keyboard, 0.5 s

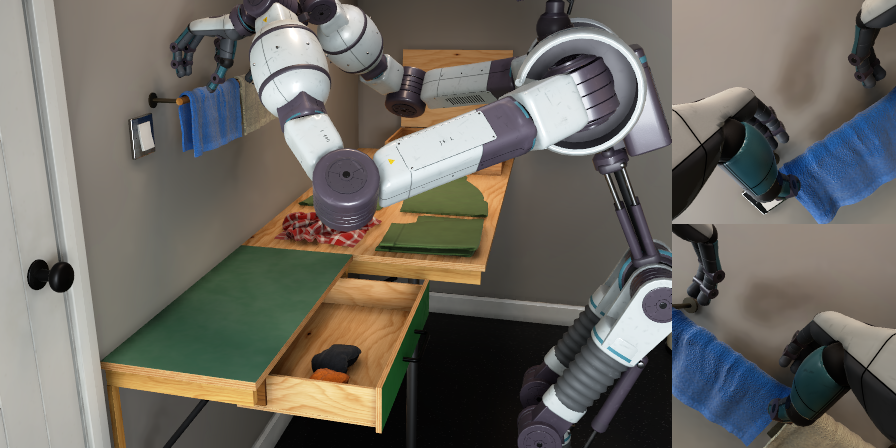R -244 187 1811, -41 91 6, -90 -42 12, 52, tips 21 22 153, 30 94 155, 6 95 155. L -301 182 1624, -39 90 18, 82 43 -38, 52, tips 21 -22 153, 30 -94 155, 6 -94 155. Base. Camera 1491, -1 31 95, 100 2 0

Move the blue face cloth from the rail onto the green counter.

R> a3 f5 w1 L> a3 f6 w1
